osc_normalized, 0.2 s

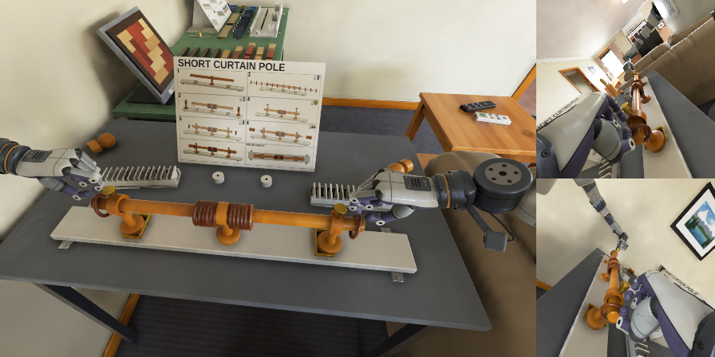R 455 -143 129, 6 51 -86, 10 86 51, 4, tips 18 33 106, 18 61 108, 6 43 74, -10 41 66, -21 40 59. L 456 408 129, 5 -51 -86, -9 86 -51, 5, tips 18 -33 106, 18 -61 108, 6 -44 69, -10 -41 61, -22 -40 56. Base. Camera 131 8 559, 69 7 -72, 10 -100 0

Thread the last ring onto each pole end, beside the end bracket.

[-0.003, -0.041, 0.048, -0.105, 0.034, -0.047, 0.84, 0.000, -0.016, -0.002, 0.001, 0.014, 0.001, 0.000, 0.000, 0.000, 0.000, 0.000, 0.000, 0.000, 0.000, 0.000, 0.000, 0.040, 0.047, 0.100, 0.026, 0.046, 0.85, 0.000, 0.013, 0.000, 0.001, -0.017, 0.000, 0.000, 0.004, 0.019, 0.001, 0.004, 0.018, -0.001, -0.001, 0.011, 0.000, 0.000, 0.000]
